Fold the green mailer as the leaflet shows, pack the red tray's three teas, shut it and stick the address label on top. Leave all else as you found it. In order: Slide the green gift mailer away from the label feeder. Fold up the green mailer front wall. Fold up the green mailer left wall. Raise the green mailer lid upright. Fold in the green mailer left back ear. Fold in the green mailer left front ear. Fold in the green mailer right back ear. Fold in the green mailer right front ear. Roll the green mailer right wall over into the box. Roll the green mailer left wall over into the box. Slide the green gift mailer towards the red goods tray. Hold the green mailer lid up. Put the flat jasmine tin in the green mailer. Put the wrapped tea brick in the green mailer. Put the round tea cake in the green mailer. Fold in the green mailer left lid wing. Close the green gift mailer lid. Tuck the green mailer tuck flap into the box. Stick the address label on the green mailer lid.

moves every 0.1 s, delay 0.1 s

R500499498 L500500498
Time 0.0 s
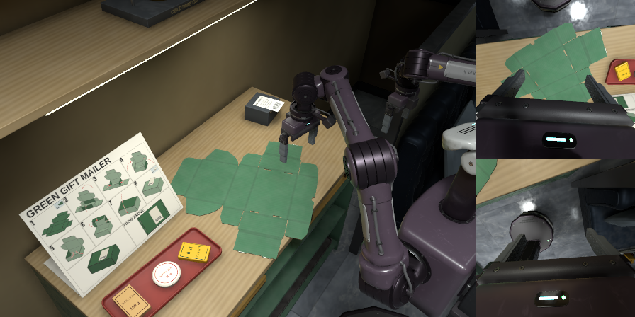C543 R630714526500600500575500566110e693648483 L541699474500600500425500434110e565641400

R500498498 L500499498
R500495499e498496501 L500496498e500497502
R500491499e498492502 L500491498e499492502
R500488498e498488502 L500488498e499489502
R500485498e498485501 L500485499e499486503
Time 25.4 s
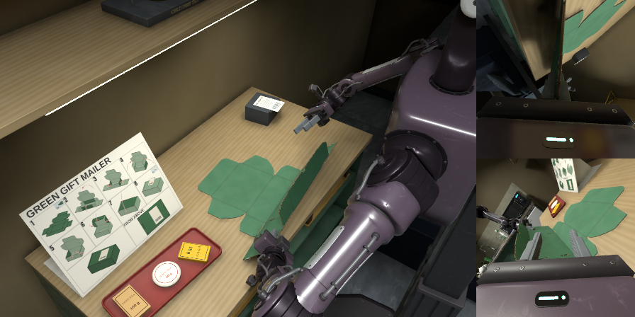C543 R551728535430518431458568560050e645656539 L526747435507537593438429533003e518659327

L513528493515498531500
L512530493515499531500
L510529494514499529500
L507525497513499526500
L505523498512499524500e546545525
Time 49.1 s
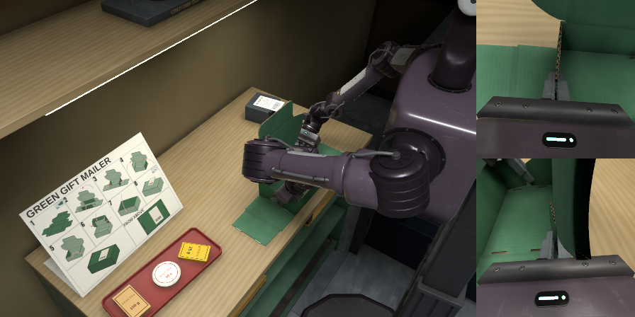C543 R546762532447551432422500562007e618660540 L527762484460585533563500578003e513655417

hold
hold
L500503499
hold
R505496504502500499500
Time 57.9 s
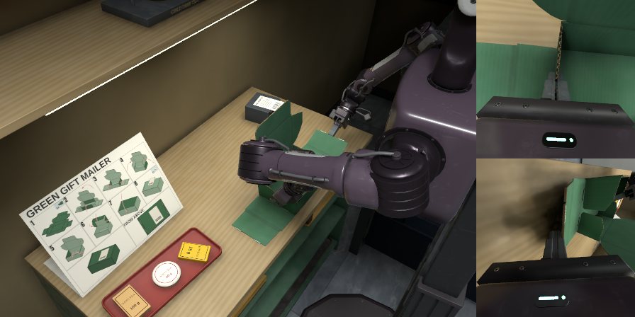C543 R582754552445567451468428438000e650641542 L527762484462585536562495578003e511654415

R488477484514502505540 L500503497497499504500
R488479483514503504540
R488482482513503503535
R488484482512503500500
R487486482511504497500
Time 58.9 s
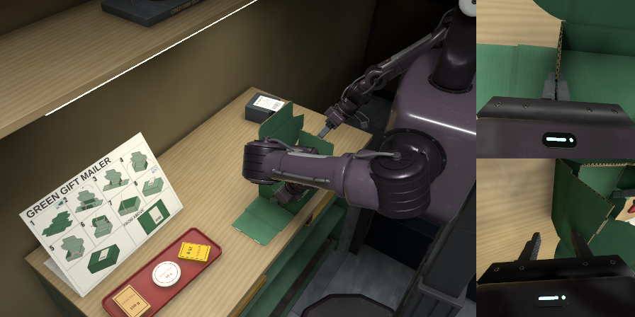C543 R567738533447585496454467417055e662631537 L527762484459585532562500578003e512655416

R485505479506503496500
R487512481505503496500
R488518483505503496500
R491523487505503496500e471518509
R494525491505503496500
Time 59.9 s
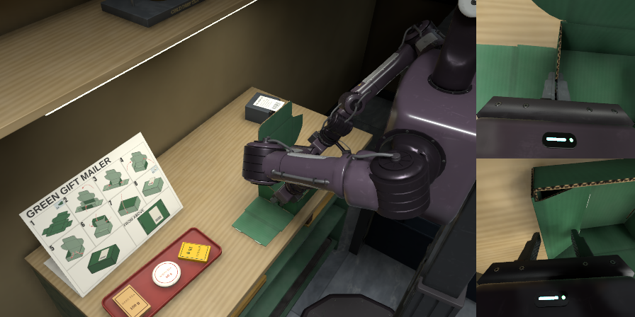C543 R558755524461590519441492419055e638647543 L527762483459585532562500579003e512656416

R498515503506503495460
R500508503503502497460
R503503503501501499460
R505501504
R505499505500500500460
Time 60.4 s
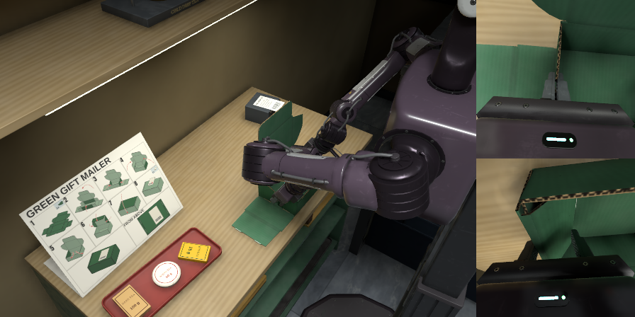C543 R557761525467591526438500421041e634650543 L527762484459585532562500579003e513655416

R504499505500500500465
R503499502
hold
R502500501
R501500500
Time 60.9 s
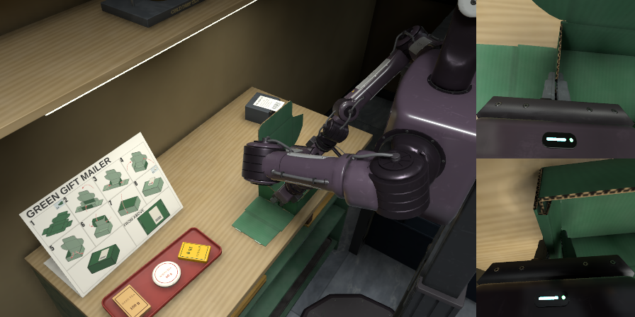C543 R559760527466591525438499422014e636649543 L527762484459586532562500579003e513656416

hold
hold
hold
hold
L500503499501500501532
hold
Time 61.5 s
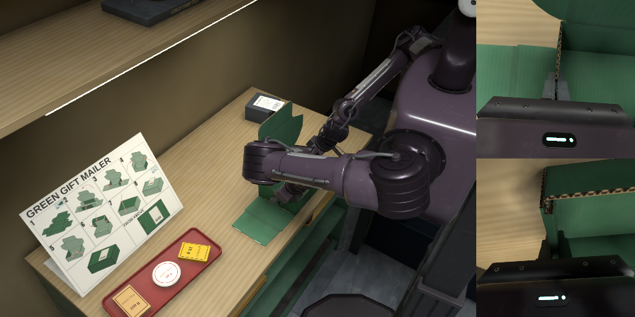C543 R559760528467591526438500421009e635649543 L527762484459586532562500578003e512655416

hold
hold
hold
L500502498
L502491496
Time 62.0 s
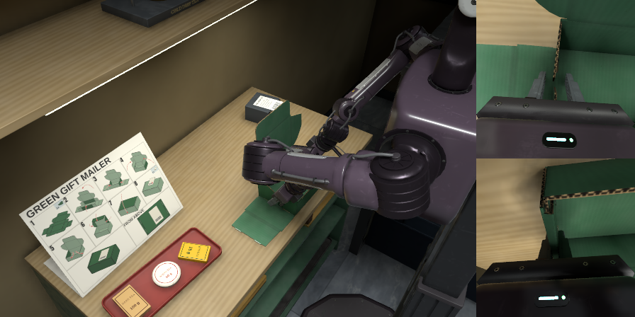C543 R559760528467591526438500421009e635649543 L527762484460586532562500578035e512655416

L507471493
L509457490501500501465
L508456486501501499500
L499468479503503492500
L487484470505507483500
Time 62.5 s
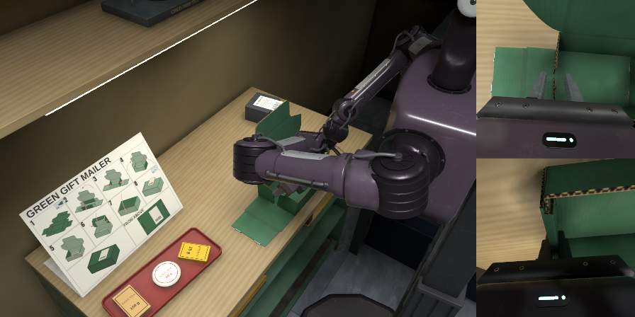C543 R559760528466591526438500421009e635649543 L530744477465587535564495577018e504647407

L480494464508507478500e468469421
L480498463512503477500
L483501467513497479500e494502416
R502500500498500502500 L486504471513490482500e505515427
R502500501497500503500 L488507473513484483500e511515439
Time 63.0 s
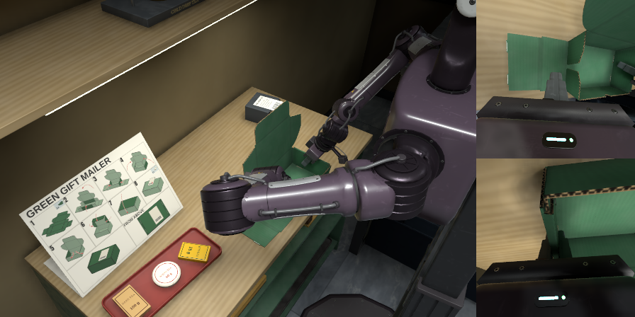C543 R559760527466591525438498421009e636649543 L519743459498585553553456572000e495642364

R502500501497500502500 L488509474514481484500e518520444
R501500500498500502500 L488510474513480485500e520518452
R501500500498500502500 L488510473513481486500
R501500500497500503500 L490513471515482487500
R501500501497500503500 L494521464518481488500
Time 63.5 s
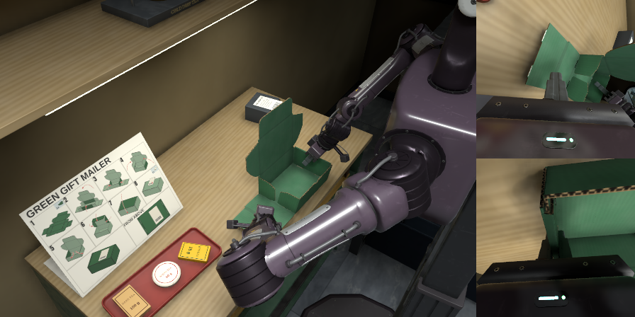C543 R560760528462590520438492422009e639647543 L513749445497568573509428568000e506650339

R500500501498500502500 L497520466516483491500
R500500500499500501500 L499510481509491496500
hold
hold
hold
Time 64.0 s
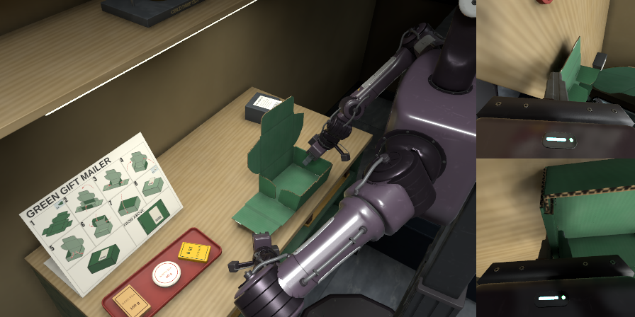C543 R560760528461590518439489422009e640647543 L511755436490557582493418557000e511655334

hold
hold
L502499500
hold
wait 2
L500515497
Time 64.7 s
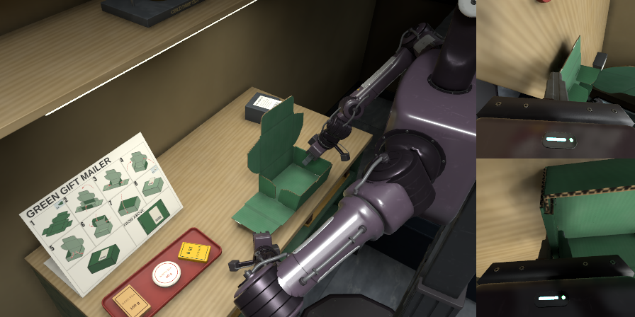C543 R559760528461590518439489422009e640647543 L512755436490557581493418557000e511655334

L499528497
L501523503
L503512511
L505504516
L506499519499501501500e494504514
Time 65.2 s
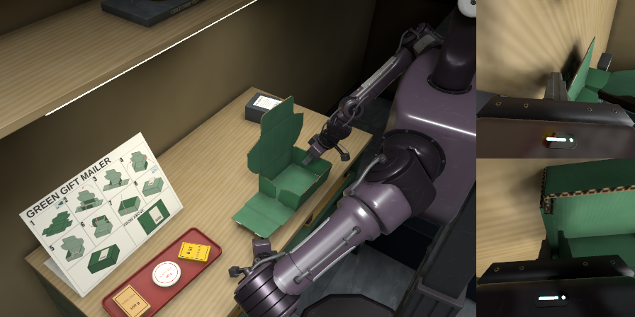C543 R559760528461590518439489422009e640647543 L512764439490557582493418557000e511663341

R500500498501500499500 L505487518498507506500e490493511
R499500497503500498500 L501476516496514511540
R499500496504500498500 L501473516495517513540
R498500495503499498500 L502474518495518513540
R497500494503498498500 L502478518494517513540
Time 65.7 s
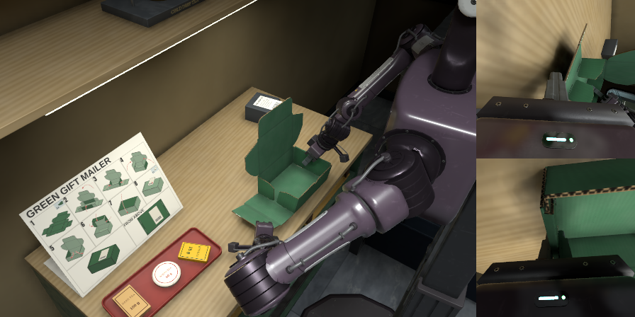C543 R559760528465591524437496422009e637649543 L514755449497561579519422560000e505655344

R498500494503498498500 L501480518494516513540
L502481519495516513540
L503483520495515512528
L505485521493513511500
L506485521492511511500
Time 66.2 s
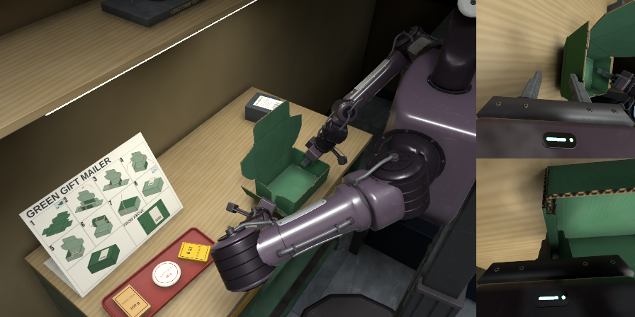C543 R558760527467591526437500422009e635650543 L514744460504571570556440557055e499647353

L508487520492508510500e489486530
L509489519492505509500
L510491519491502508500
L512493519490499508500
L514496519491497508500
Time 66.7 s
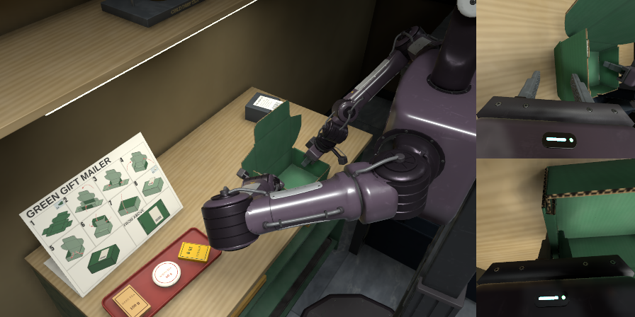C543 R558760527467591526438500422009e635650543 L519739470498581559569459559055e495642371

L515499519492496507500
L516503518493496505500
L515507517495496504500
R500500498 L513513515496497503500
L511518513496497503500
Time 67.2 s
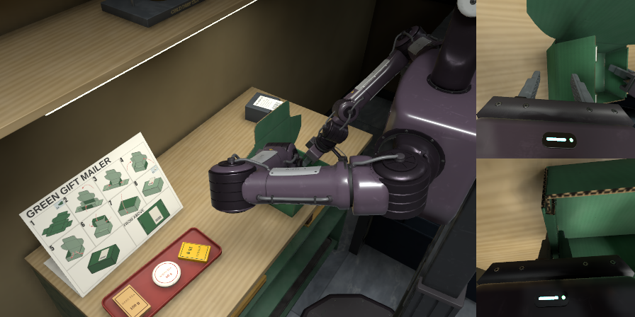C543 R559760527466591526438499422009e635650543 L527741480485587547569475568055e498646393

L508522509495496504500
L505524506495496504500
L502521503495497504500e514512523
L499518501494497504500
L497518500494497504500
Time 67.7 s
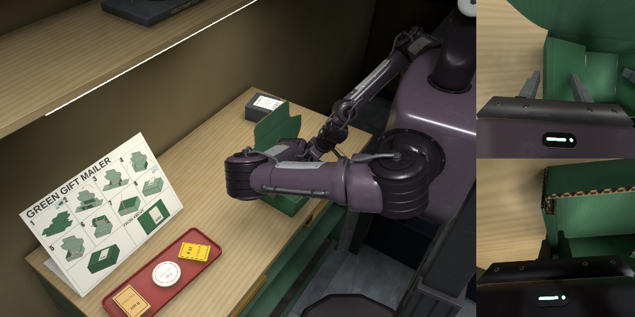C543 R559760527467590527438500422009e635650543 L529753485475590536566488574055e505653406

L497518500494496505500
L497516501494496505500
L497514501495497504460
L497509498497498502460
L497503494499499501460
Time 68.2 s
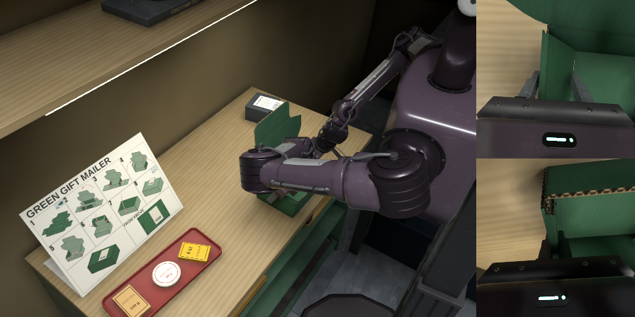C543 R559760526466590526438500422009e635650543 L528760486467591526562500579055e512659413

L495500493500500501460
L496499495500500500490
L498499497500500500490
L498499496500500500490
L499499496500500500491
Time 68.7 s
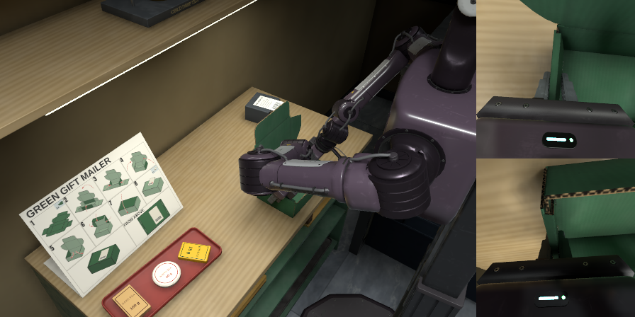C543 R558760526466590526438500422009e635650543 L526761483467591527562500579017e510658411

L499500498499500501492
L500500499499500501483
hold
hold
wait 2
R500504498500500500508 L501504500500500500508
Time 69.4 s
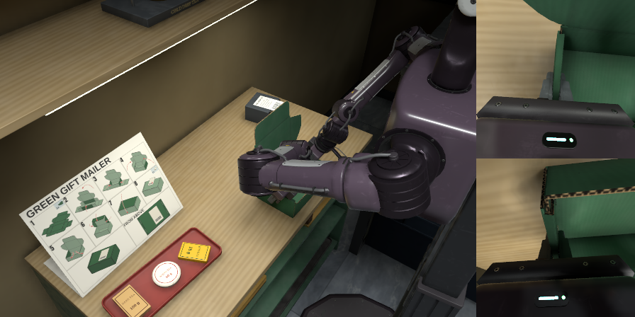C543 R559760526466590526438500422009e635650543 L525761483466591526562500579009e510658411

R500508498 L501508500
R500512498 L501511500
R500516498 L501515500
R500519498 L501515500500499500508
R499515499499499500508 L500513500501499500508
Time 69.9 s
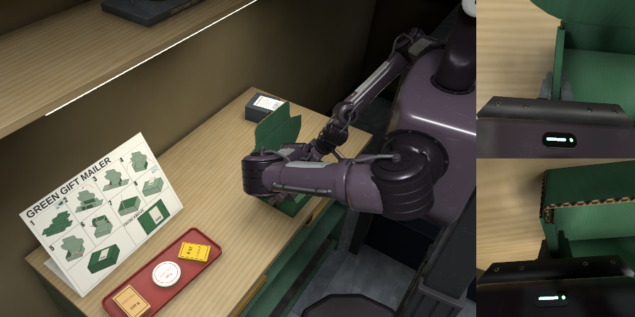C543 R559763526467591527438501422009e633652543 L526763482467591525562500579010e511660411

R499514499 L500514500501500501500
R499515499 L500515500
hold
R498514500 L499513501
hold
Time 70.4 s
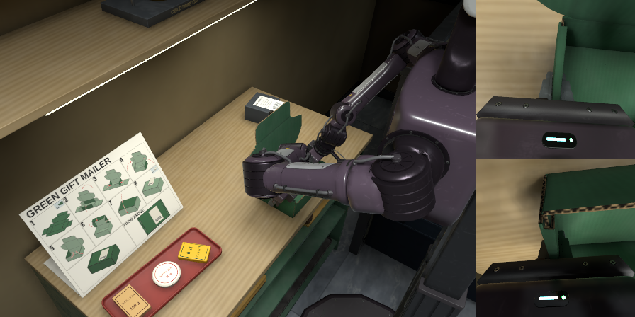C543 R559764526469592525438500422009e632652543 L526764482470592524562500579010e512660412

R497513500502499503512 L498513501503500504512
hold
L498513501
R497512501 L498513502
hold
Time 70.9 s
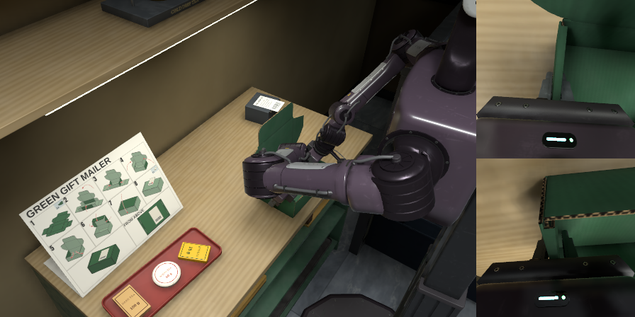C543 R559765526470593523438500421021e632652543 L526765482471593523562500579022e512660412

R497512502504500505500
L497513501
R498513503507502502500 L496513500500498508500
R499513504509503500500 L495514499498497510500
R497513503508502502500 L496513501500497508500
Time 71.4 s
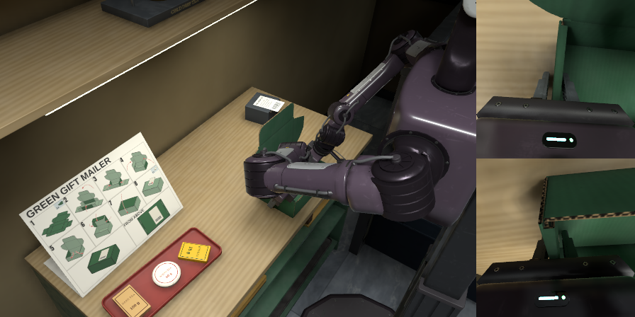C543 R560765526474593526438504422021e630653543 L526765482468593520561504579022e513661413

R496511502
R495506501504501506500 L498507503505498505500
R495501500502500507500 L498501504506499504500
R495495500502500507500 L498496503506500504500
R496491500501500507497 L499492502505500503497
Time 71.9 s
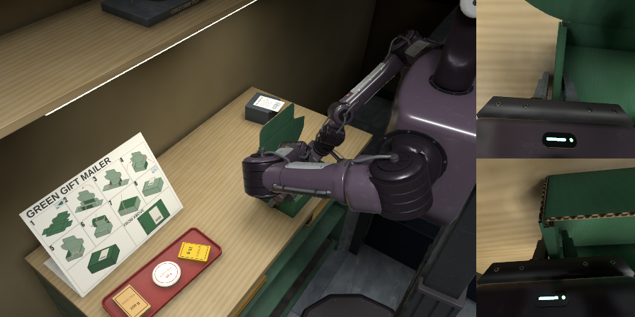C543 R559764526470592525438502422021e632652543 L526764483468592523562501579022e512660412

R498493500501500505496 L500494500504500502496
L501496499
R501498498
R500499498500500500497
R500500499 L500500499500500500497
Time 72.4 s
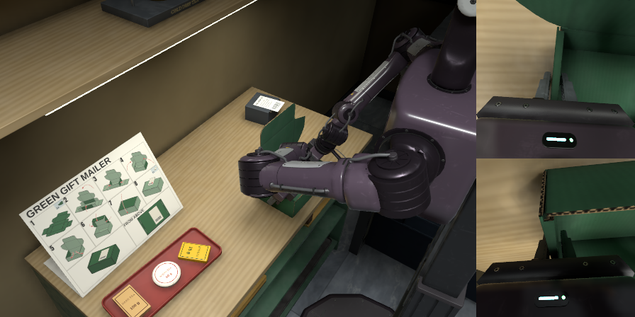C543 R559762526466591526438499422014e634651543 L526762483467591526562500579018e511659411

R500500500500500500497
L501500499500500500497
R500500499501500500497
L501500499500500500497
hold
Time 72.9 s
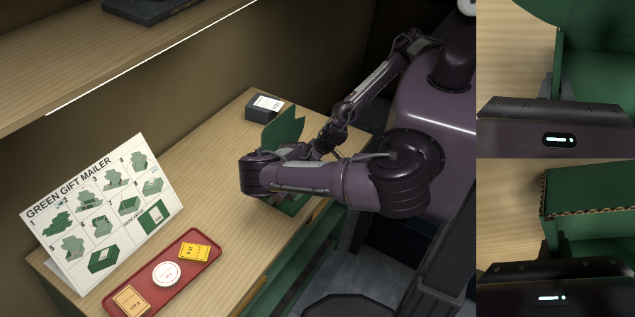C543 R559762527467591527438500422009e634651543 L525762483467591526562500579010e511659411

hold
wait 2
R489500492500498500500 L492500492500498500500
R478500487500497500500 L483500485500497500500
R473500485500496500500 L478500483500497500500e490493488
R472500484500496500500 L478500483500496500500e490493488
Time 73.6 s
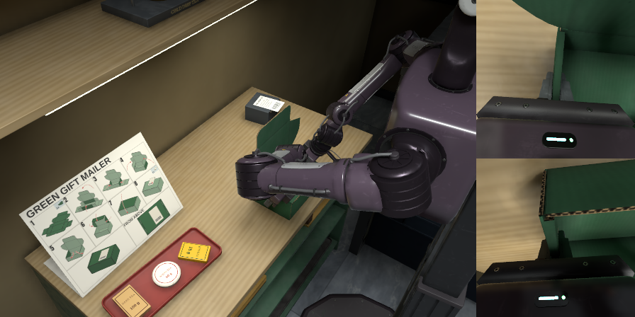C543 R551762523466591525441500419010e628654542 L519762478466591525559500580010e507657407

R473500485499496501500e475507497 L480500483500496500500e491495487
R475499486499496501500 L481500484500496500500e492495487
R475499485500497500500 L481500484500497500500
R474499485500497500500 L480500483500497500500
R473499485500496501500 L480500483500496500500
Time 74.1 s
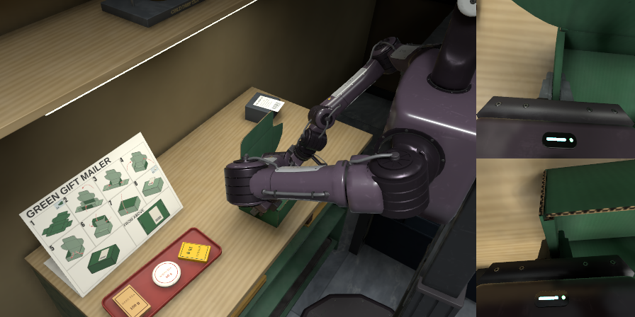C543 R536762516465591523446500416009e615658540 L508762469464591523554500584010e502654398

R473499485500496501500 L480500483500496500500
R474499485500496500500 L480500483500496500500
R476499486500497500500 L481500484500497500500
R486499491500498501500 L489500490
R496499496 L497500496500499500500
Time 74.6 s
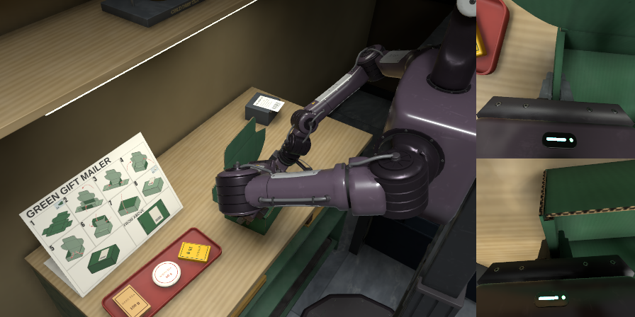C543 R524762510463591521451500413010e605661536 L498762461463591521549500587010e499652391

hold
hold
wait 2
R500499499500500500525 L500500499500500500495
L501500499500500500495
L501500499500500500495
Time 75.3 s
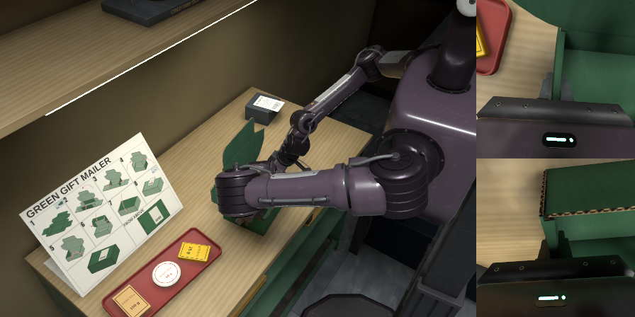C543 R524762510463591521451500413009e605661536 L498762461463591520549500587010e499652391

hold
hold
hold
hold
hold
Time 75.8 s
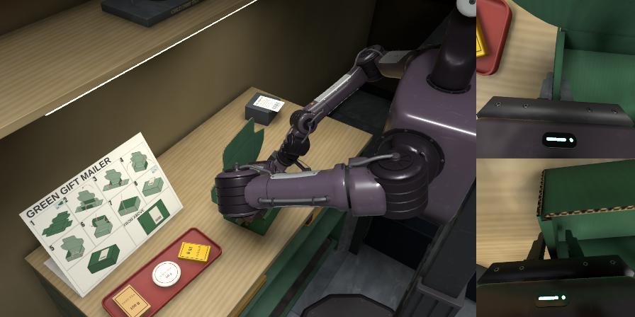C543 R524762510463591521451500413034e605661536 L498762461463591521549500587009e499652391

R504489497
R511471492499500498500
R515459490499500497500 L500500499
R516456489498501497500
R517461495493506496515
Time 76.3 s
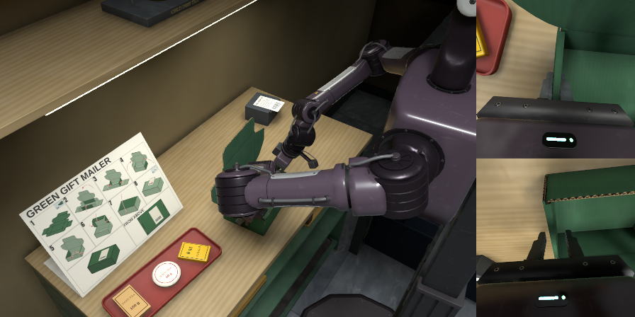C543 R530744505466593517450498414034e609657540 L498762461463591521549500587009e499652391

R517470505485513495500
R518478513478519494500
R520481518474522493500
R517482519472524493500e526484507
R513483519471524492500
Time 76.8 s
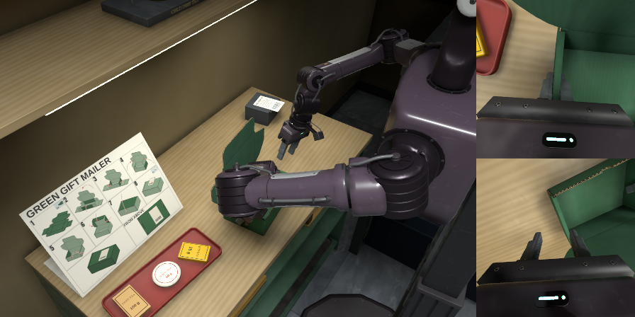C543 R539733513477597489423475442049e622649544 L498762461463591520549500587009e499652391

R504485519471524492500
R495488519472524492500
R487491519472523492500
R480493519472523492500
R478493519472523492500
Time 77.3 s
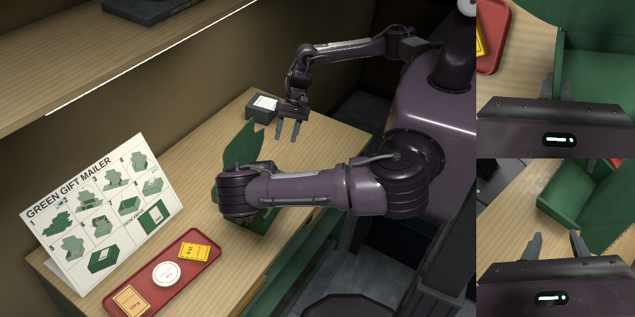C543 R535728524476582448404472499049e621649544 L498762461463591520549500587009e499652391

R477492519472523493500e467507494
R477493519473522493500e461501493
R476494518476520493500e455497491
R470496517481516495500e446495484
R462500517488511497500e438497475
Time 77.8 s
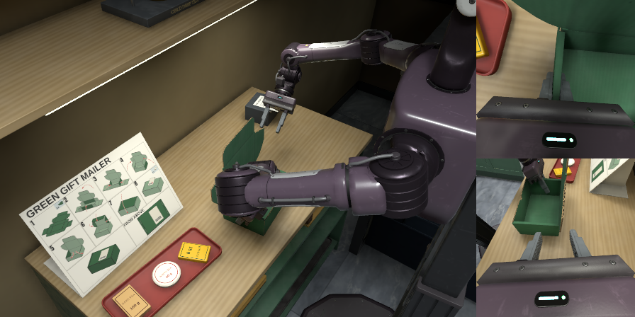C543 R520725535461555426411496545049e600650539 L498762461463591520549500587009e499652391

R462500511494506498500e447502472
R478499490
R497500473500501500500
R511499473
R517498479
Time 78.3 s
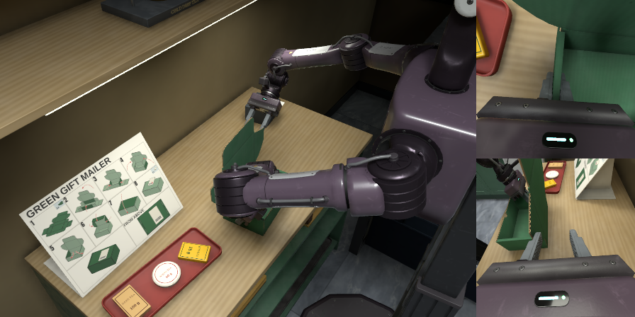C543 R511725531457551426413500550049e595652536 L498762461463591521549500587009e499652391

R517498481
R513497480
R507496478
R502495476
R498495476
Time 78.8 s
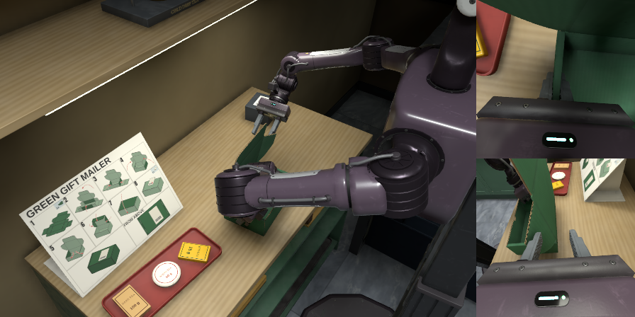C543 R516724521457552426413500550049e610656540 L498762461464591522550499587009e499651390

R495495476
R490495478
R487496480
R485496481
R486497482500500501460
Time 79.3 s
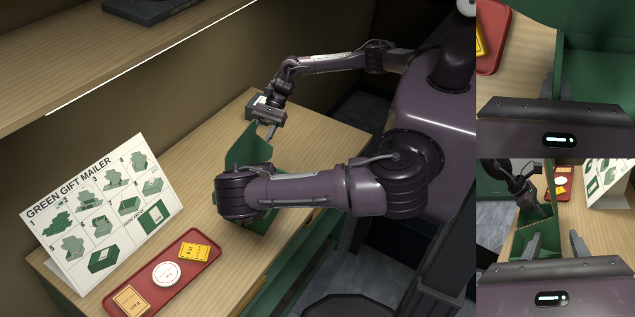C543 R511722511458552426413500550050e609658539 L498762461463591521548499587009e499652390

R491498489500500501460
R497499495500500500460
R499500498500500500460
R500500498500500500490
R501499498500501500483
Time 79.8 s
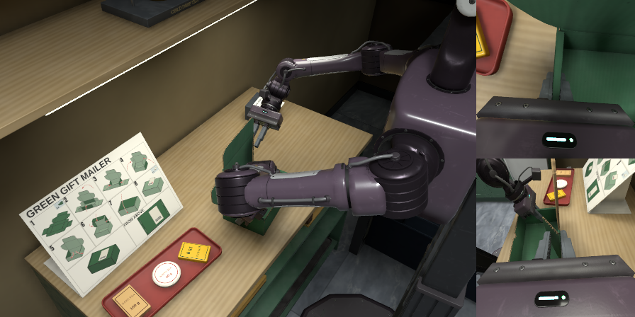C543 R509722509458551425413500549011e607659538 L498762461463591520549501587009e499652391

hold
hold
hold
L500500499500499500500
R499500498
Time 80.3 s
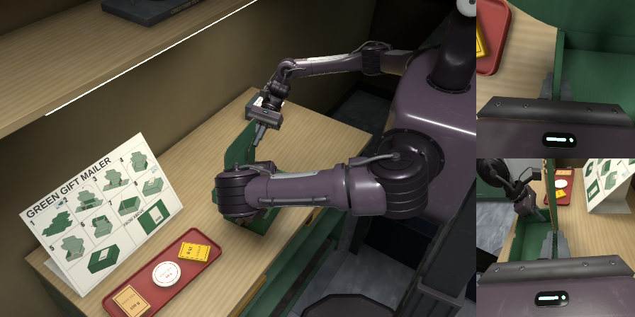C543 R509722509458551425413500549006e607659538 L498762461463591521550500587009e499652391

hold
R499500497
hold
hold
hold
hold
R499500497
hold
hold
L500500500500499500521
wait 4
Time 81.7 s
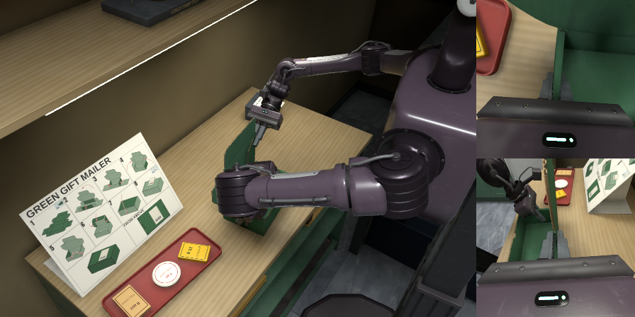C543 R509722509458551425413500549005e607659538 L498762462463591521549500587017e499652391

L500499498
L502494497
L508477493499500499500
L513461490499501498500e492480489
L514455488499501498500e492476489
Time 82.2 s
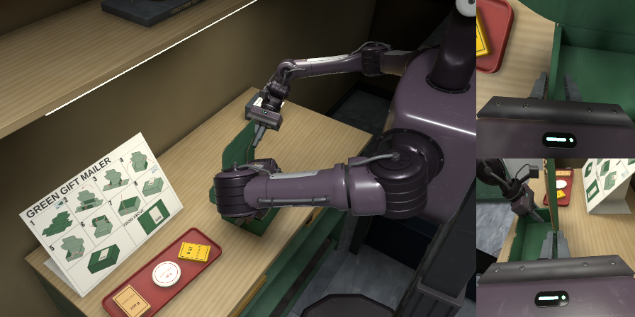C543 R508722508457551425413500550005e608659538 L500756460464591520549500587030e497647388

L511459484498499497500
L498473470498496498500
L484488456499494499500
L475496447500493499500
L470500448500492499540
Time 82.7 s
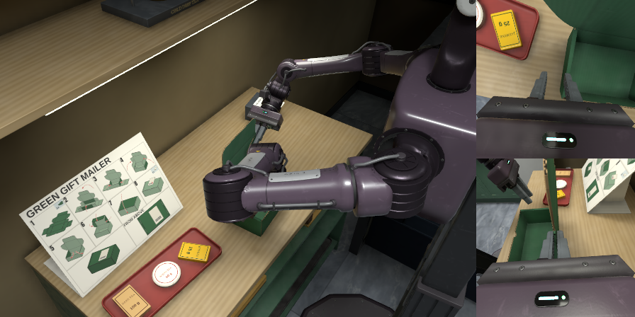C543 R508722509457551425413500550005e608659538 L499741444467593516544500590030e495639369

L464505461500489499540e504494468
L457509477499487499540e501498487
L449512491499486500540e499503504
L450514498500486500540e498506512
L471508500500492500530
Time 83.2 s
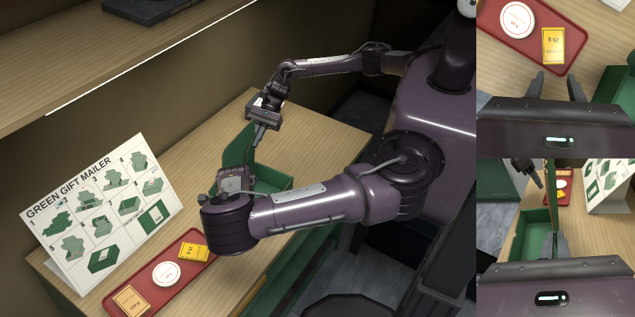C543 R508722508457551426413500550005e608660538 L474746430465593508522500598056e495639362

L492501499
L501498498
hold
hold
hold
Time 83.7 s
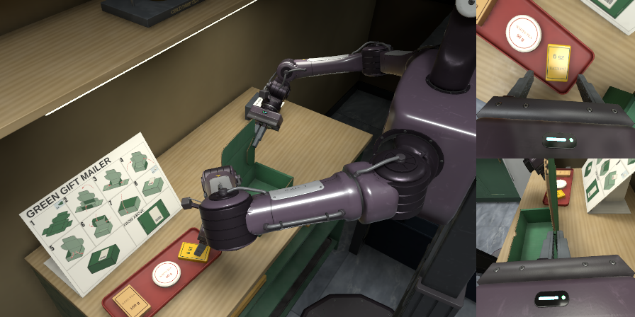C543 R508722508457551426413500550005e608660538 L470747429465593506518500598078e495639363

hold
hold
L493513503
L486527505
L486530505
